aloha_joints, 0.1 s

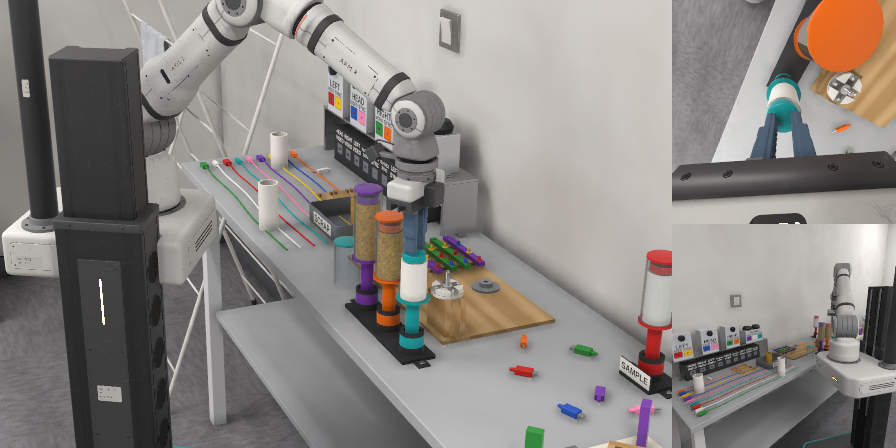R joints 116 40 80 0 59 0, -213 -561 208, 0 0 -100, 90 -44 0, 15. Torso joints 518. Base. Camera -1940 -694 919, 92 14 -36, 15 -99 0
[2.023, 0.707, 1.403, -0.001, 1.029, 0.004, 0.14, 0.518, 0.000, 0.000, 0.000]

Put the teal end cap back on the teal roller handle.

[2.024, 0.691, 1.411, 0.008, 1.040, -0.010, 0.50, 0.517, 0.000, 0.000, 0.000]
